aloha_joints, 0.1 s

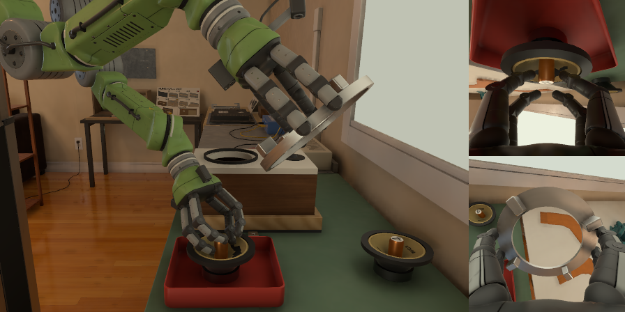R joints 38 -26 65 76 157 80 -136, 499 -529 325, 56 -45 -70, -35 -89 29, 126, tips 19 -81 143, 18 82 142, -18 82 141, -18 -81 143. L joints -56 21 5 47 7 -30 -82, 432 -329 81, 41 -61 -68, 83 56 0, 36, tips 19 26 146, 18 -26 146, -18 -17 144, -18 17 144. Torso joints 844. Base. Camera 325 -914 395, 20 95 -25, 98 -20 2
[-0.983, 0.367, 0.083, 0.821, 0.125, -0.520, -1.431, 0.29, 0.019, 0.026, 0.146, 0.018, -0.026, 0.146, -0.018, -0.017, 0.144, -0.018, 0.017, 0.144, 0.667, -0.460, 1.127, 1.323, 2.738, 1.403, -2.375, 1.00, 0.019, -0.081, 0.143, 0.018, 0.082, 0.142, -0.018, 0.082, 0.141, -0.018, -0.081, 0.143, 0.844, 0.000, 0.000, 0.000]

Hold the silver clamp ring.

[-0.984, 0.363, 0.086, 0.827, 0.126, -0.525, -1.429, 0.31, 0.019, 0.028, 0.146, 0.018, -0.028, 0.146, -0.018, -0.026, 0.146, -0.018, 0.026, 0.146, 0.668, -0.461, 1.128, 1.323, 2.738, 1.404, -2.375, 1.00, 0.018, -0.066, 0.148, 0.018, 0.059, 0.150, -0.018, 0.063, 0.148, -0.018, -0.058, 0.151, 0.844, 0.000, 0.000, 0.000]
